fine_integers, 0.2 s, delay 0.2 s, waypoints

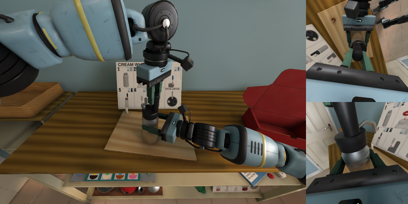R 492 14 136, 43 89 -15, 90 -43 1, 68. L 489 -5 254, 0 3 -100, -79 62 2, 26. Base. Head 0 38. Camera 200 0 464, 79 0 -62, 0 -100 0
49182,1408,13563,-16582,-10570,-14443,6806,48948,-461,25446,-13698,28110,406,2645,0,0,0,-11,6626

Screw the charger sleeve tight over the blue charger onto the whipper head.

49222,1400,13501,-16637,-10464,-14424,6224,48803,-465,25406,-10498,29589,501,2074,-10,-27,2,-45,6656
